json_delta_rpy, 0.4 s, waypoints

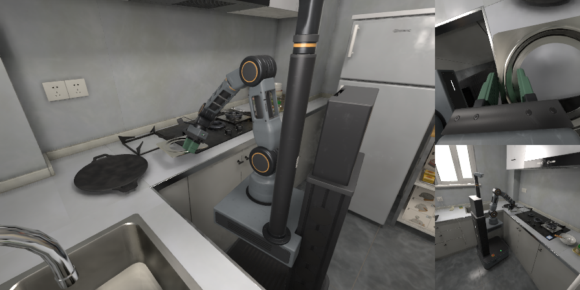R 430 56 75, 14 59 -80, 97 -25 -2, 36. Base. Camera -211 661 512, 55 -71 -44, -79 -61 -1

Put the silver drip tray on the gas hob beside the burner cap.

{"arm": {"position": {"x": 86.9, "y": -62.2, "z": 16.8}, "rotation": {"roll": 1.4, "pitch": 1.3, "yaw": -25.4}, "grip": 0.00}}
